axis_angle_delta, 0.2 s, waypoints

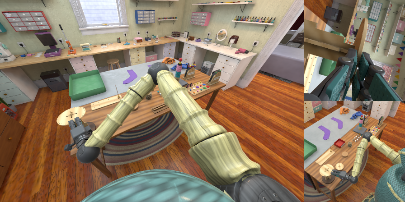R 594 280 190, 90 44 -6, 6 2 100, 6. Base. Camera 130 -25 667, 71 -22 -67, -30 -95 0

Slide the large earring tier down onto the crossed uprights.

position: 0.0 0.0 -0.5; rotation: 0.23 -0.97 0.00 2.8; gripper: 0.0
base: 0.0 0.0 0.0
